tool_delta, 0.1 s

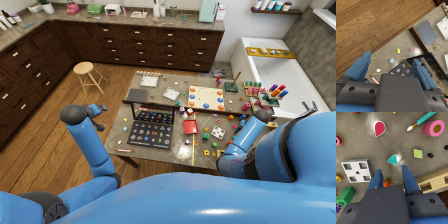R 487 776 321, 0 100 0, 90 0 -43, 45. L -383 558 342, -21 83 52, 81 -15 56, 94. Base. Camera 864, 0 84 53, 100 0 0

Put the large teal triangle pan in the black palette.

R499500537500500499500 L500500500 B500500500
